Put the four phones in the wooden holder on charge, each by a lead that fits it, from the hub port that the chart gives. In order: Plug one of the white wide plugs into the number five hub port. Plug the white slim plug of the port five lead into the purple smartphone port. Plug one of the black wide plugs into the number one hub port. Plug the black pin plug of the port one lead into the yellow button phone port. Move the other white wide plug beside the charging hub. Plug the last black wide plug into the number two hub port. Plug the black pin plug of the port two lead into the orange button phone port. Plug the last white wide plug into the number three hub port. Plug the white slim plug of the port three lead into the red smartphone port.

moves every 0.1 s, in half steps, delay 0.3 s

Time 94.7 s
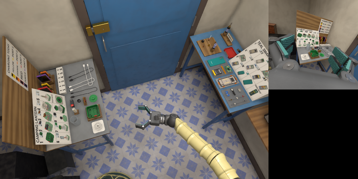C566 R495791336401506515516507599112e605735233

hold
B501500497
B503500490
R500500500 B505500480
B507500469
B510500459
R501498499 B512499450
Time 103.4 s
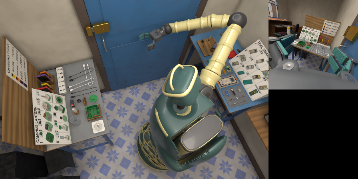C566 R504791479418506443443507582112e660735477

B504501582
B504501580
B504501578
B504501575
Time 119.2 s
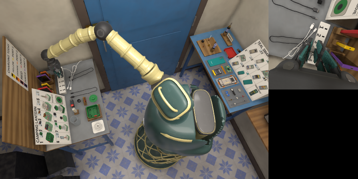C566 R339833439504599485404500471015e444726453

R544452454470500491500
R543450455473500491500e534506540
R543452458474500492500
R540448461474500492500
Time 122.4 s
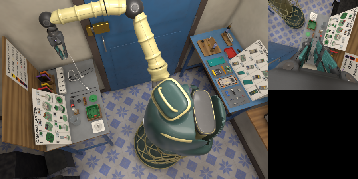C566 R379747426510593465404500472015e492694466

hold
hold
hold
hold
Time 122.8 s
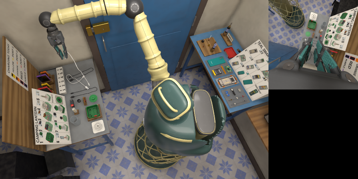C566 R379747426510593465404500472015e492694466

hold
hold
hold
hold
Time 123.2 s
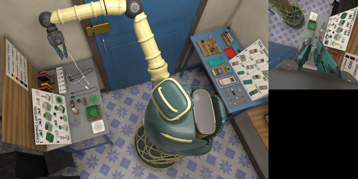C566 R379747426510593465404500472015e492694466

hold
hold
hold
hold
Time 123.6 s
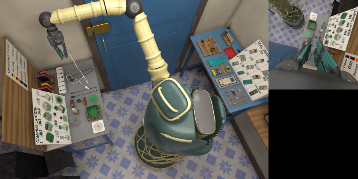C566 R379747426510593465404500472015e491694466

hold
hold
hold
hold
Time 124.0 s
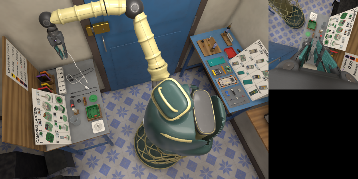C566 R379747426510593465404500472015e491694466

hold
hold
hold
hold
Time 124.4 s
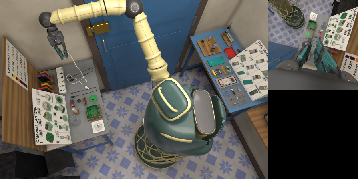C566 R379747426510593465404500472015e491694466

hold
hold
hold
hold
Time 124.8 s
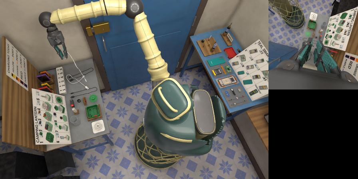C566 R379747426510593465404500472015e491694466

hold
hold
hold
hold
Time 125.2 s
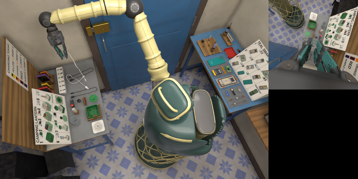C566 R379747426510593465404500472015e491694466

hold
hold
hold
hold
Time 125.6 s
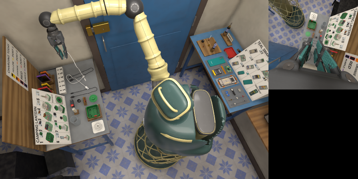C566 R379747426510593465404500472015e492694466

hold
hold
hold
hold
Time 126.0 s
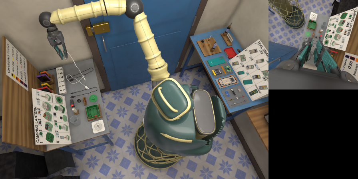C566 R379747426510593465404500472015e492694466

hold
hold
hold
hold
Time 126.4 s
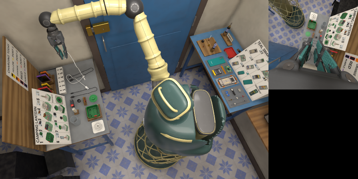C566 R379747426510593465404500472015e492694466

hold
hold
hold
hold
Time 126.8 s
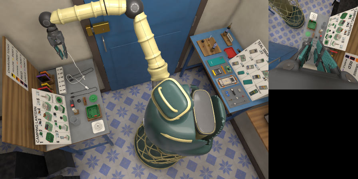C566 R379747426510593465404500472015e492694466

hold
hold
hold
hold
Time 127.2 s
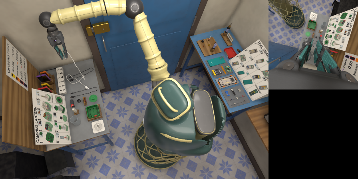C566 R379747426510593465404500472015e492694466

hold
hold
hold
hold
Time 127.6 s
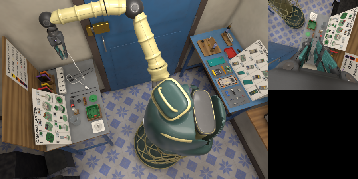C566 R379747426510593465404500472015e492694466

hold
hold
hold
hold
